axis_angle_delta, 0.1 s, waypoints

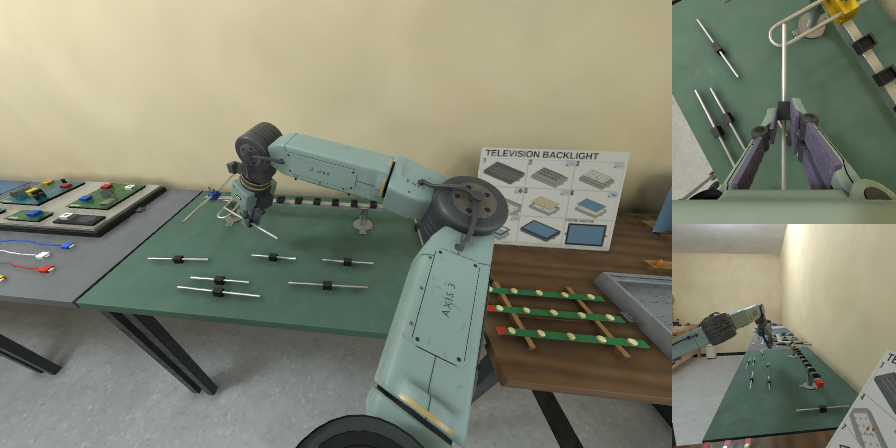R 662 365 144, 18 43 -88, 92 -39 0, 15. Base. Camera 240 21 500, 77 19 -61, 24 -97 0

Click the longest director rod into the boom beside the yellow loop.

position: 1.1 0.1 0.6; rotation: 0.01 0.00 -1.00 5.4; gripper: 0.0
base: 0.0 0.1 0.0
